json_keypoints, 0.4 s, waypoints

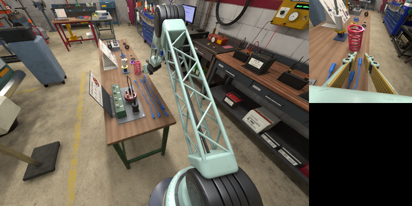R 1176 -138 909, 81 4 -58, 5 -100 1, 30. Camera 55 181 1585, 65 -25 -72, -36 -93 0
{"arm": {"points": [1078.7, -142.5, 978.5, 1174.8, -113.2, 908.4, 1177.3, -163.2, 908.7]}}

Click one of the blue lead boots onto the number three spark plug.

{"arm": {"points": [1107.8, -145.0, 926.1, 1207.7, -119.3, 859.9, 1208.0, -169.3, 859.9]}}
